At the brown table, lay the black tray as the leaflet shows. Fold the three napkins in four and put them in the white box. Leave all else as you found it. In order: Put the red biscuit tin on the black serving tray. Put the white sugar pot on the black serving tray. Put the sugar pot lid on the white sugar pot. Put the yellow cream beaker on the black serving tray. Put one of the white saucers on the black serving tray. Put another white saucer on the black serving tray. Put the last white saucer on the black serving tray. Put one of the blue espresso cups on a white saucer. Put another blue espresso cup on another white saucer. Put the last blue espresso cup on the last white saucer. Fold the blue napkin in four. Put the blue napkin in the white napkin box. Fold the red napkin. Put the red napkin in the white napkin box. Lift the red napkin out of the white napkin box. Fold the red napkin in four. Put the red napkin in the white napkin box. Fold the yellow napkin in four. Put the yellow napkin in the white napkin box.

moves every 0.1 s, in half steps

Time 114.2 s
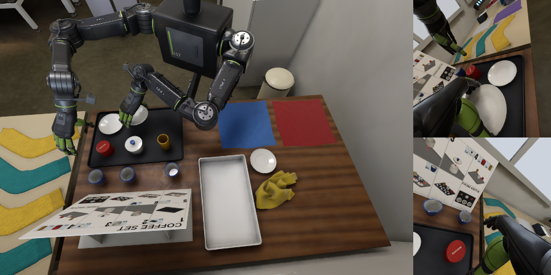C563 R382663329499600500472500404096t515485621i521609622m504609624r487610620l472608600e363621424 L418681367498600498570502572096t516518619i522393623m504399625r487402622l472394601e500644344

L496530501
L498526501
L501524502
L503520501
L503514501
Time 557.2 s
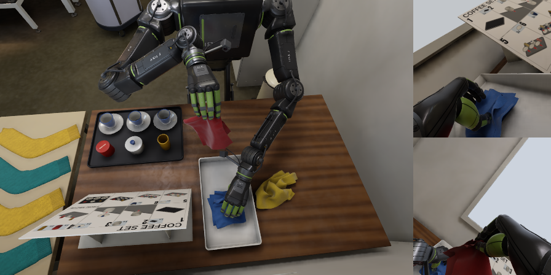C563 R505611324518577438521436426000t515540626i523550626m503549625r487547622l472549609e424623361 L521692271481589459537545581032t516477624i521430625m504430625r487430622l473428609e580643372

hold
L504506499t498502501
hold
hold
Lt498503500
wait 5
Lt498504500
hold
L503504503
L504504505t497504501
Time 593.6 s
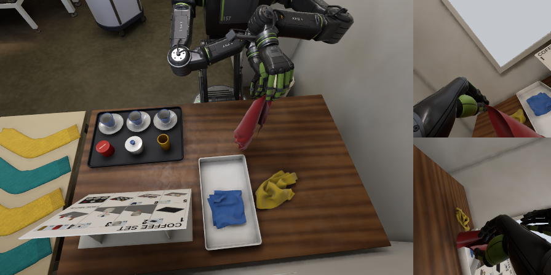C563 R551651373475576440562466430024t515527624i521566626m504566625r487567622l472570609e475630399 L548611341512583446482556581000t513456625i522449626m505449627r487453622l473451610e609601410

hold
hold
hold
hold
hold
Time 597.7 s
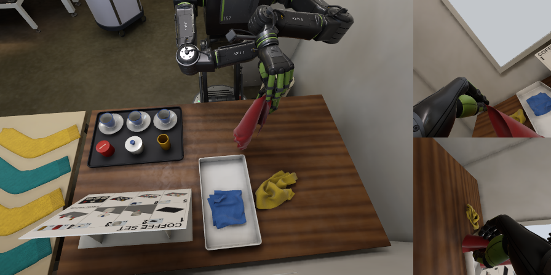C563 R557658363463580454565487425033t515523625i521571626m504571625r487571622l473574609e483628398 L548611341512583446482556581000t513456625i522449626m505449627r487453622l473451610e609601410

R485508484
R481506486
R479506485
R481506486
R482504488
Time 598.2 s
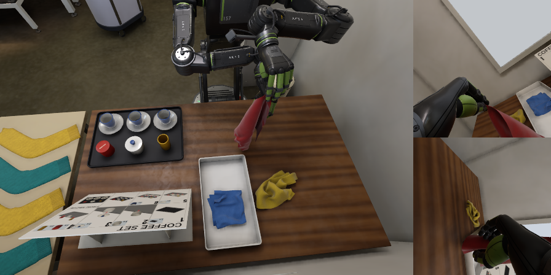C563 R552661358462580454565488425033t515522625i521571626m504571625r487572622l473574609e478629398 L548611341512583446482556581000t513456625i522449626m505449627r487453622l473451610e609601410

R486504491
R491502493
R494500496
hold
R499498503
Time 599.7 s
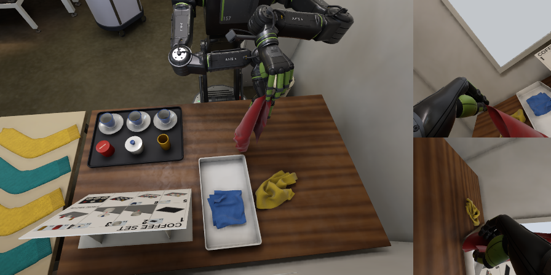C563 R550662356462580454565488425033t515522625i521571626m504571625r487572622l473574609e476629398 L548611341512583446482556581000t513456625i522449626m505449627r487453622l473451610e609601410

hold
hold
hold
hold
hold
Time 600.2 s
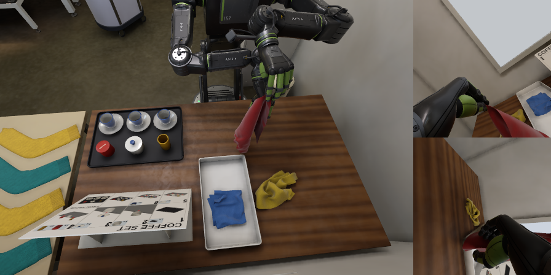C563 R550662356462580454565488425033t515522625i521571626m504571625r487572622l473574609e476629398 L548611341512583446482556581000t513456625i522449626m505449627r487453622l473451610e609601410

hold
hold
hold
hold
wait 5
Rt500501500i500499500m500499500r500498500l500499500
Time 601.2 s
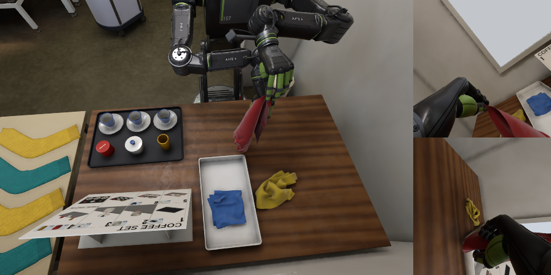C563 R550662356462580454565488425033t515522625i521571626m504571625r487572622l473574609e476629398 L548611341512583446482556581000t513456625i522449626m505449627r487453622l473451610e609601410

R496496501t500502500i500498500r500494500l500495500
R494496502t501507499i500495499m500498499r500493500l500493500
R494494500t500505500m500495500r500496500l500497500
R494494502t500505499i500496499m500498500r500496500l500496500
R494496502t500501500i500499500m500497500r500501500l500500499
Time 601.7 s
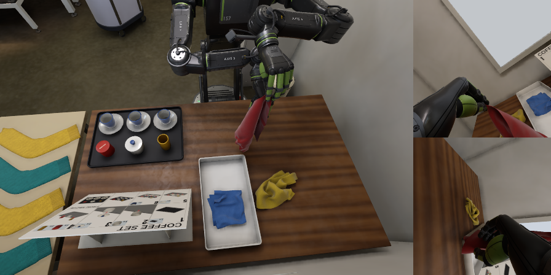C563 R549661356462580454565488425023t515528624i521566625m504567625r487565622l472568609e475629398 L548611341512583446482556581000t513456625i522449626m505449627r487453622l473451610e609601410

Rt500505499i500498500r500497500l500496500
Rt501512497i500494499m500497499
Rt500502500i500499500m500499500r500496500l500497500
Rt499495502i500502501r500503500l500503500
Rt499492502l500504500
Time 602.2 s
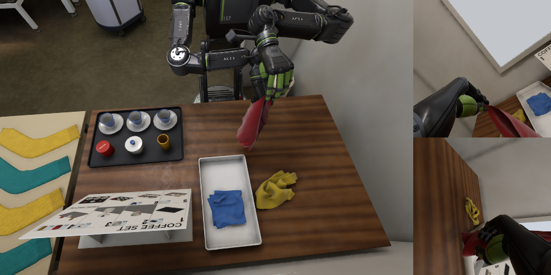C563 R548661356462580454565488425018t515531624i521564625m504565625r487564622l472566609e475629398 L548611341512583446482556581000t513456625i522449626m505449627r487453622l473451610e609601410

Rt500502500i500496500m500496500r500495500l500495500
Rt500505500r500495500l500495500
Ri500495500m500495500r500494500l500494500
Rt500504500i500496500m500495500r500494500l500495500
Rt500504500i500496500m500495500l500495500
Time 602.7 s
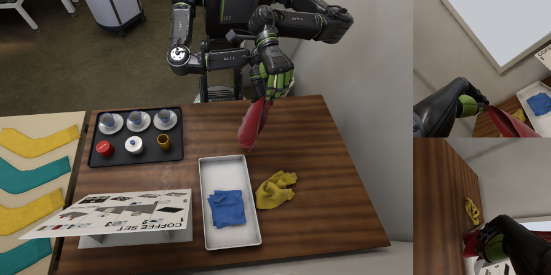C563 R548661356462580454565488425007t515536624i521558625m504558625r487556622l472558609e475629398 L548611341512583446482556581000t513456625i522449626m505449627r487453622l473451610e609601410

Rt500504500i500495500m500495500r500494500l501494500
Rt500504500i500495500m500495500r500494500l501494500
Rt500504500i500495500m500495500r500494500l500494500
Rt500505500i500495500m500495500r500495499l500495500
Rt500505500i500494499m500495500
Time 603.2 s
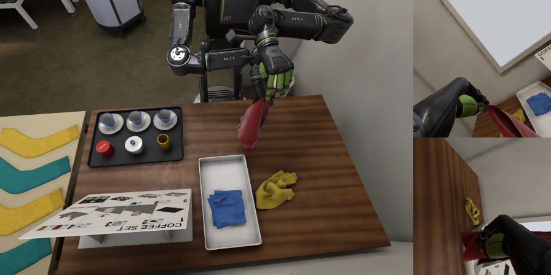C563 R548661356462580454565488425000t515541625i521552626m504551625r487547622l472550610e475629398 L548611341512583446482556581000t513456625i522449626m505449627r487453622l473451610e609601410

Rt500506500m500495500
Ri500497499m500499500
Rt501509497i499494498m500498499
Rt502518494i499489496m501494498
Rt503525490i498485494m501492496
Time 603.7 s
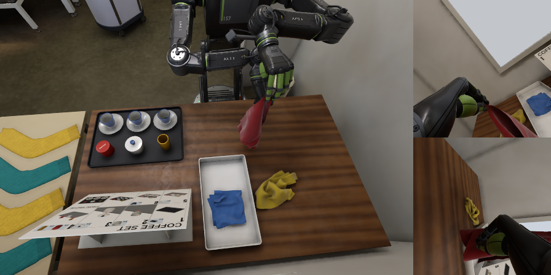C563 R548661356462580454565488425000t514543625i522550626m504548626r487547621l472549609e475629398 L548611341512583446482556581000t513456625i522449626m505449627r487453622l473451610e609601410

hold
hold
hold
Rm501494497
hold
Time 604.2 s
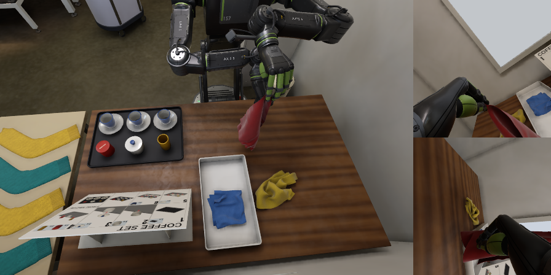C563 R548661356462580454565488425000t513543625i519550626m504547625r487547621l472549609e475629398 L548611341512583446482556581000t513456625i522449626m505449627r487453622l473451610e609601410

hold
hold
hold
hold
hold
hold
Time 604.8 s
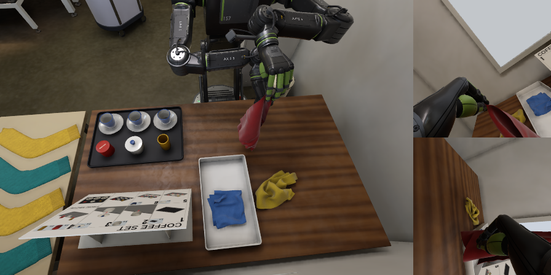C563 R548661356462580454565488425000t513543625i519550626m504547626r487547621l472549609e475629398 L548611341512583446482556581000t513456625i522449626m505449627r487453622l473451610e609601410

hold
hold
hold
hold
hold
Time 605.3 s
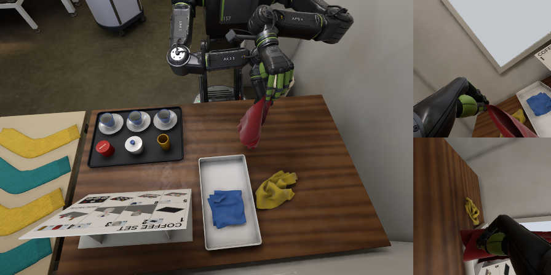C563 R548661356462580454565488425000t513543625i519550626m504547626r487547621l472549609e475629398 L548611341512583446482556581000t513456625i522449626m505449627r487453622l473451610e609601410

hold
hold
hold
hold
hold
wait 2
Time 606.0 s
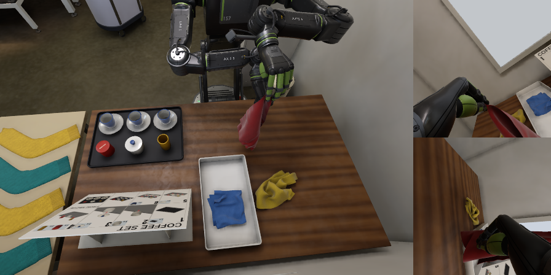C563 R548661356462580454565488425000t513543625i519550626m504547626r487547621l472549609e475629398 L548611341512583446482556581000t513456625i522449626m505449627r487453622l473451610e609601410

hold
hold
hold
hold
hold
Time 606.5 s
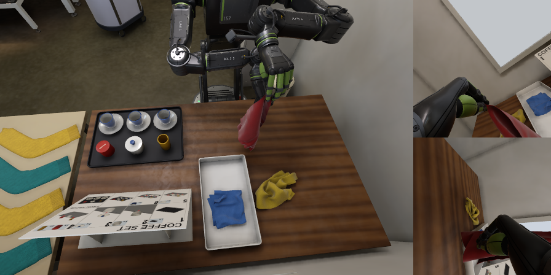C563 R548661356462580454565488425000t513543625i519550626m504547626r487547621l472549609e475629398 L548611341512583446482556581000t513456625i522449626m505449627r487453622l473451610e609601410

hold
hold
hold
hold
hold
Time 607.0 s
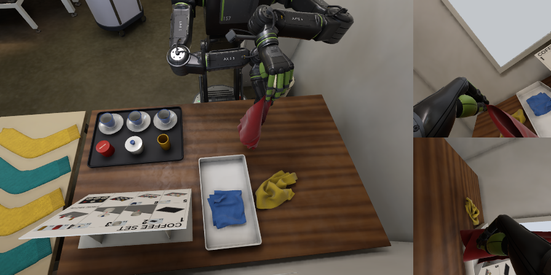C563 R548661356462580454565488425000t513543625i519550626m504547626r487547621l472549609e475629398 L548611341512583446482556581000t513456625i522449626m505449627r487453622l473451610e609601410

hold
hold
hold
hold
hold
hold
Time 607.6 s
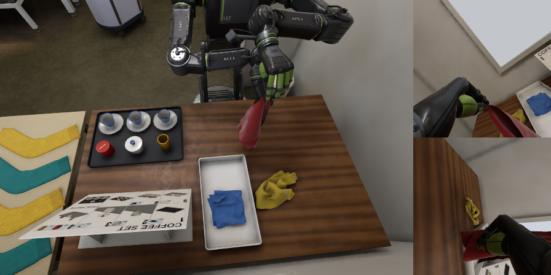C563 R548661356462580454565488425000t513543625i519550626m504547626r487547621l472549609e475629398 L548611341512583446482556581000t513456625i522449626m505449627r487453622l473451610e609601410

hold
hold
hold
hold
hold
hold
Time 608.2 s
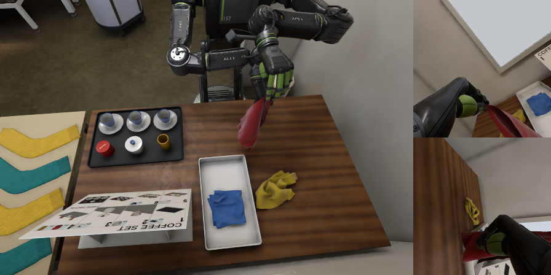C563 R548661356462580454565488425000t513543625i519550626m504547626r487547621l472549609e475629398 L548611341512583446482556581000t513456625i522449626m505449627r487453622l473451610e609601410

hold
hold
hold
hold
hold
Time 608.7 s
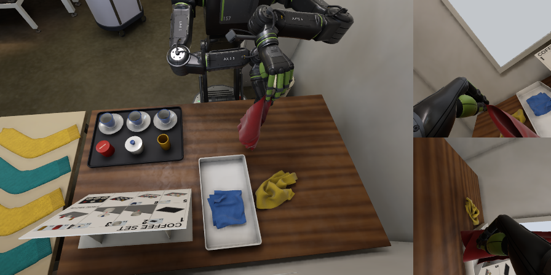C563 R548661356462580454565488425000t513543625i519550626m504547626r487547621l472549609e475629398 L548611341512583446482556581000t513456625i522449626m505449627r487453622l473451610e609601410

hold
hold
hold
hold
hold
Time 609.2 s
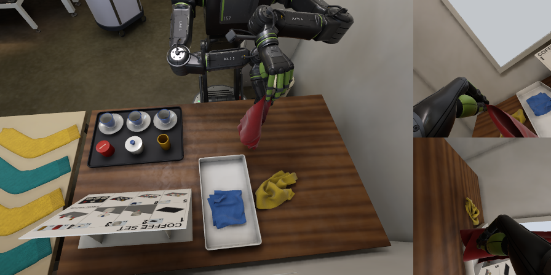C563 R548661356462580454565488425000t513543625i519550626m504547626r487547621l472549609e475629398 L548611341512583446482556581000t513456625i522449626m505449627r487453622l473451610e609601410

hold
hold
hold
hold
hold
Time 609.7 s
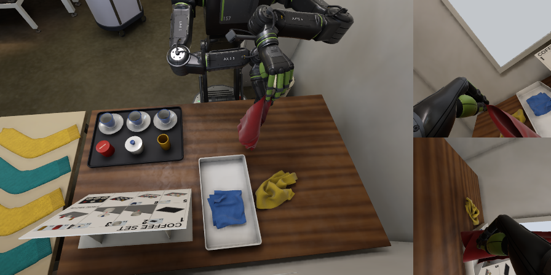C563 R548661356462580454565488425000t513543625i519550626m504547626r487547621l472549609e475629398 L548611341512583446482556581000t513456625i522449626m505449627r487453622l473451610e609601410

hold
hold
hold
hold
hold
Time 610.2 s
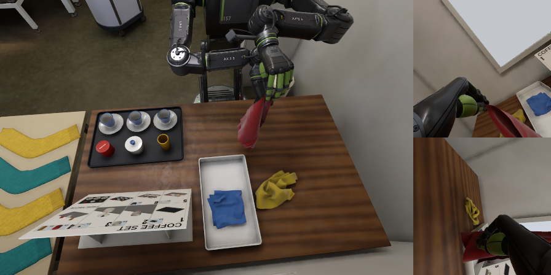C563 R548661356462580454565488425000t513543625i519550626m504547626r487547621l472549609e475629398 L548611341512583446482556581000t513456625i522449626m505449627r487453622l473451610e609601410

hold
hold
hold
hold
hold
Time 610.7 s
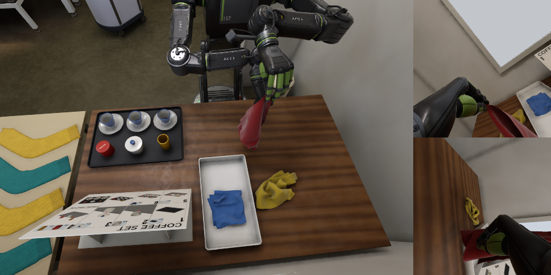C563 R548661356462580454565488425000t513543625i519550626m504547626r487547621l472549609e475629398 L548611341512583446482556581000t513456625i522449626m505449627r487453622l473451610e609601410

hold
R500496504t503520493i501487495m501495497
R498496507501502497500t504522492i500487495m501494497
R497494510504504494500t503515495i499491497m500498498r500503501l500503500
R494492513506506493500t501505498i499497499m500501499r500504500l499505500
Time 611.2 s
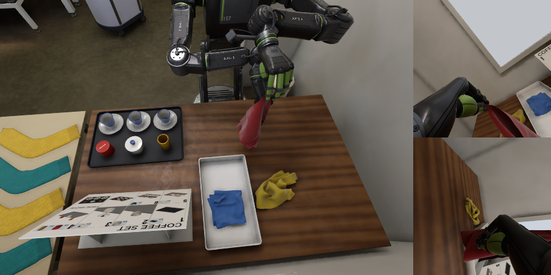C563 R548661357463582456564488424000t514544625i520550626m504548626r487547621l472549609e474629399 L548611341512583446482556581000t513456625i522449626m505449627r487453622l473451610e609601410

R492490518505506491500t501491499i501507500m500511499r500508500l499515501
R491488521506506489500t501497499i500503500m500504500r500504500l500504500e489498500
R491488521507508486500t501489499i500509500m500511500r501511500l502506499
R491488521509510484500t501495500i500505500m500504500r500506500l501502499
R488492520510512483500t500491500i500509500m500509500r500509500l500507500
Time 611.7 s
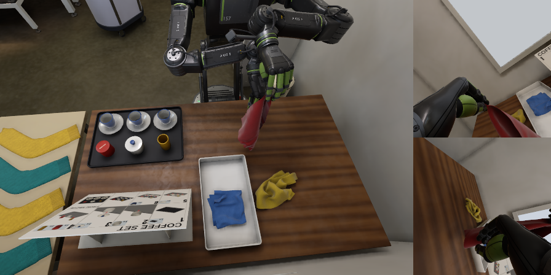C563 R546659361469588463557486419007t515536624i521557626m504558625r487558621l473559609e471630399 L548611341512583446482556581000t513456625i522449626m505449627r487453622l473451610e609601410

R485492517510512483500t500495500i500505500m500504500l500506500
R484494515512514480500t500495500i500506500m500505500r500505500l500506500
R483494511513516478500t500496500i500504500m500504500r500504500l500505500
R480494510510516477500m500503500
R480496510509516475500i500502500m500502500r500502500l500502500
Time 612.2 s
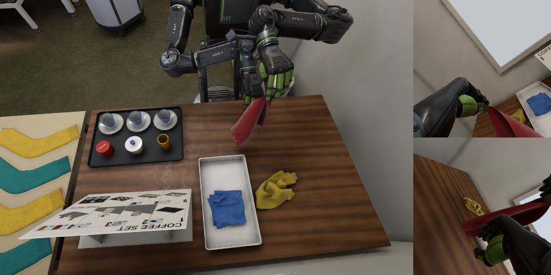C563 R542658366485596477541485410024t515528624i521566626m504566625r487567621l472569609e466635401 L548611341512583446482556581000t513456625i522449626m505449627r487453622l473451610e609601410

R480498510509516475500t500499500
R480496510508516476500t500498500i500502500m500502500r500502500l500502500
R481496512507516474500m500501500
R481496512507516474500t500498500m500502500l500502500e468518517
R480496510505516474500i500501500m500501500
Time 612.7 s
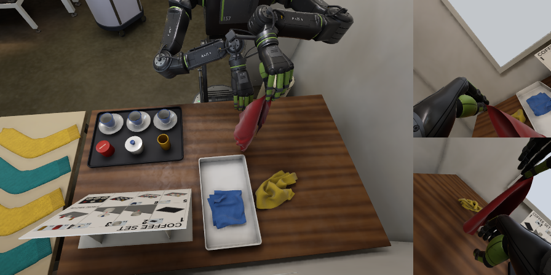C563 R538657369507599485523484404028t515525624i521568626m504568625r487569621l472571609e457641406 L548611341512583446482556581000t513456625i522449626m505449627r487453622l473451610e609601410

R480498510503516475500t500498500i500501500m500502500r500501500l500501500
R481500512503516475500m500501500l500501500
R481498512502516473500i500502500m500501500r500502500l500502500
R482498514500516474500
R484498513499516477500t500499500m500501500
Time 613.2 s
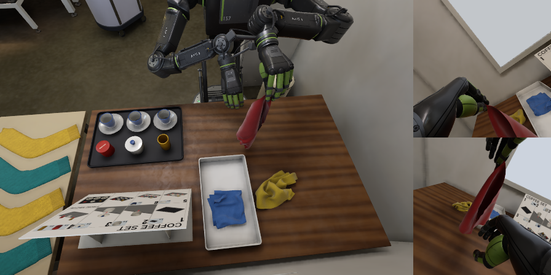C563 R533657371529594485504483402032t515524624i521571626m504570625r487571622l472573609e449648413 L548611341512583446482556581000t513456625i522449626m505449627r487453622l473451610e609601410

R487498510500512478500
R488498507500510483500
R492498507498506490500
R496498506500504494500
hold
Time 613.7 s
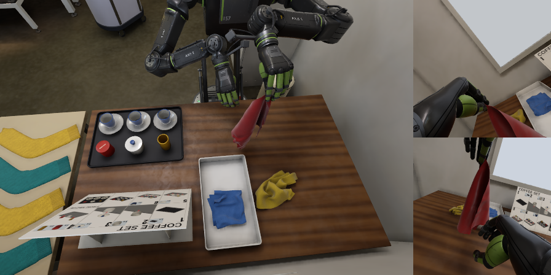C563 R530657373541589482493483402033t514523624i521571626m504571625r487571622l472573609e445652418 L547611341512583446482556581000t513456625i522449626m505449627r487453622l473451610e609601410

hold
hold
hold
hold
hold
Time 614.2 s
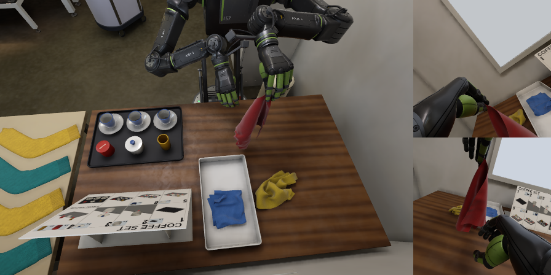C563 R530657373541589482493483402033t514523624i521571626m504571625r487571622l472573609e445652418 L548611341512583446482556581000t513456625i522449626m505449627r487453622l473451610e609601410

hold
hold
hold
hold
hold
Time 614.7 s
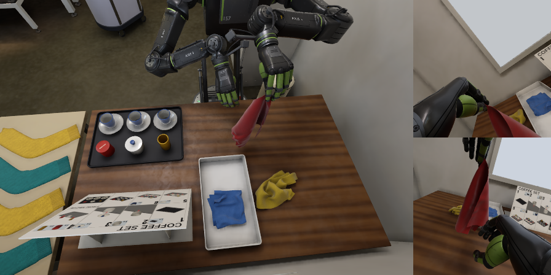C563 R530657373541589482493483402033t514523624i521571626m504571625r487571622l472573609e445652418 L547611341512583446482556581000t513456625i522449626m505449627r487453622l473451610e609601410

hold
hold
hold
hold
hold
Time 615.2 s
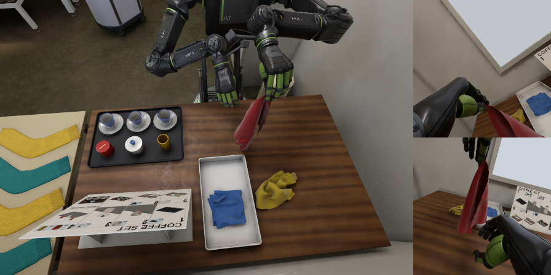C563 R530657373541589482493483402033t514523624i521571626m504571625r487571622l472573609e445652418 L547611341512583446482556581000t513456625i522449626m505449627r487453622l473451610e609601410

hold
hold
hold
hold
hold
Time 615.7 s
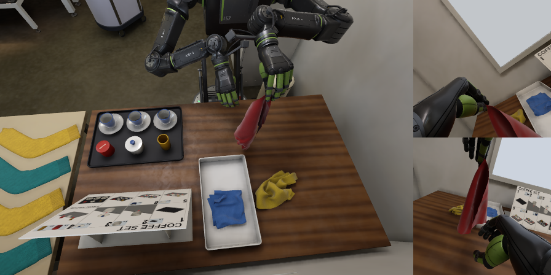C563 R530657373541589482493483402033t514523624i521571626m504571625r487571622l472573609e445652418 L548611341512583446482556581000t513456625i522449626m505449627r487453622l473451610e609601410

hold
hold
hold
hold
hold
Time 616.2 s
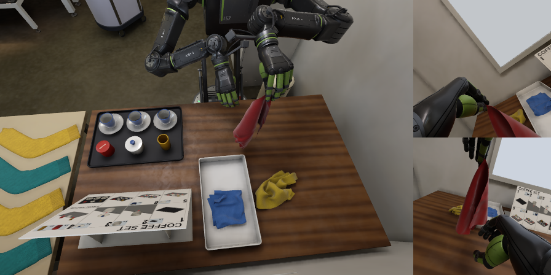C563 R530657373541589482493483402033t514523624i521571626m504571625r487571622l472573609e445652418 L548611341512583446482556581000t513456625i522449626m505449627r487453622l473451610e609601410

hold
hold
hold
hold
hold
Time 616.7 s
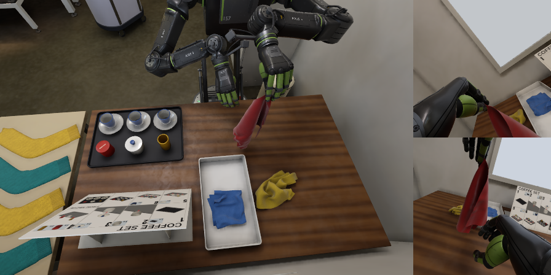C563 R530657373541589482493483402033t514523624i521571626m504571625r487571622l472573609e445652418 L548611341512583446482556581000t513456625i522449626m505449627r487453622l473451610e609601410

hold
hold
hold
hold
hold
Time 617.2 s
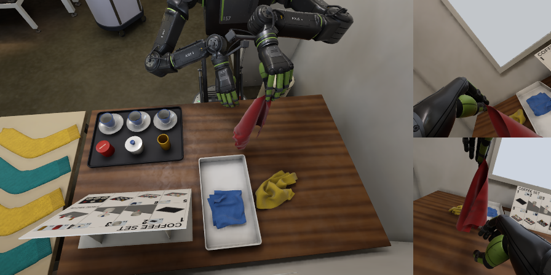C563 R530657373541589482493483402033t514523624i521571626m504571625r487571622l472573609e445652418 L548611341512583446482556581000t513456625i522449626m505449627r487453622l473451610e609601410

hold
hold
hold
hold
hold
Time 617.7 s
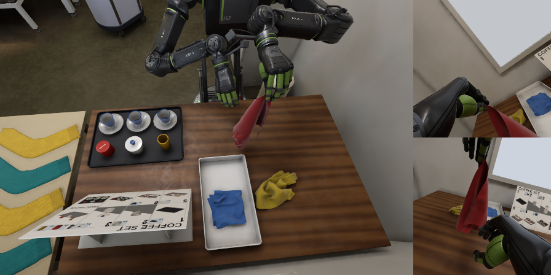C563 R530657373541589482493483402033t514523624i521571626m504571625r487571622l472573609e445652418 L548611341512583446482556581000t513456625i522449626m505449627r487453622l473451610e609601410

hold
hold
hold
hold
hold
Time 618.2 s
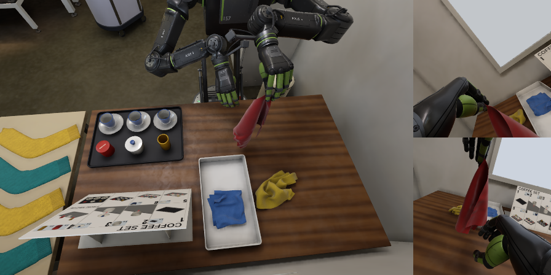C563 R530657373541589482493483402033t514523624i521571626m504571625r487571622l472573609e445652418 L548611341512583446482556581000t513456625i522449626m505449627r487453622l473451610e609601410

hold
hold
hold
Rt500496501i499505501m500497498
Rt500487502i498515502m501484488r501492497l501495499
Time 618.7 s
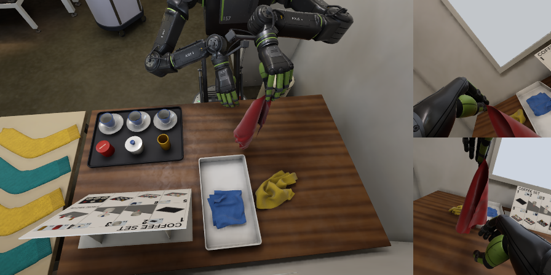C563 R530657373541589482493483402033t514523624i521571626m504571625r487571622l472573609e445652418 L548611341512583446482556581000t513456625i522449626m505449627r487453622l473451610e609601410

Rt501475501i496526500m501476472r502476480l505478491
Rt501471498i495527497m502480462r502471460l507466472
Rt500478497i496518496m501489467r501480456l505473458
Rm501497479r500494469l501489464
Rt500496499r500500485l500499482
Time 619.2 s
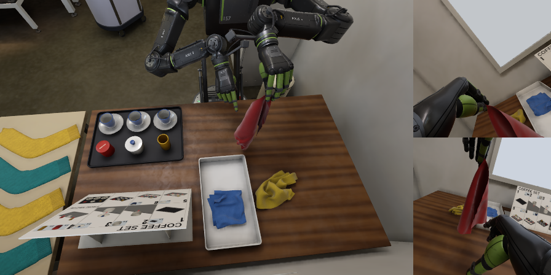C563 R530657373541589482493483402069t515489623i515603625m506544578r489540572l479537567e445652418 L548611341512583446482556581000t513456625i522449626m505449627r487453622l473451610e609601410

Ri500503499m500500496r501500495l500501493
Rr501500498l500501497
hold
Rr500500499l501501499
hold
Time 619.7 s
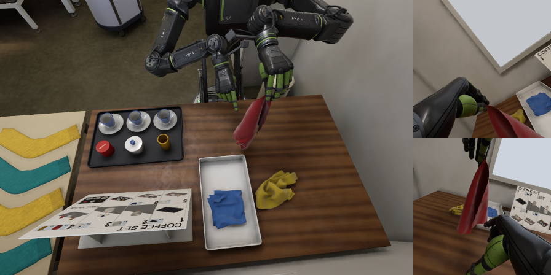C563 R530657373541589482493483402072t515488623i515605624m506544575r490540567l478539560e445652418 L548611341512583446482556581000t513456625i522449626m505449627r487453622l473451610e609601410

hold
hold
hold
hold
hold
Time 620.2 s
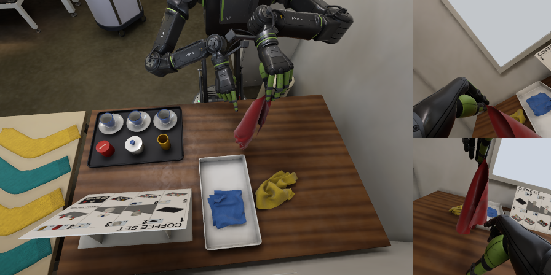C563 R530657373541589482493483402072t515488623i515605624m506544575r490540566l479539560e445652418 L548611341512583446482556581000t513456625i522449626m505449627r487453622l473451610e609601410

hold
hold
hold
hold
hold
